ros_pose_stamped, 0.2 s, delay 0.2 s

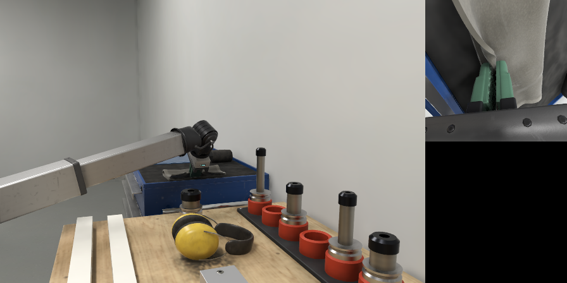R 978 466 84, -2 57 -82, -3 82 57, 6. Camera 652 -731 369, 31 94 -14, 95 -31 0
pose: {position: {x: 0.9779, y: 0.4658, z: 0.0843}, orientation: {x: 0.018, y: -0.954, z: -0.298, w: 0.003}}
gripper: {position: 0.0056}

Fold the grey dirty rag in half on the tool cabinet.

pose: {position: {x: 0.9766, y: 0.4708, z: 0.0849}, orientation: {x: 0.006, y: -0.954, z: -0.298, w: -0.001}}
gripper: {position: 0.0236}
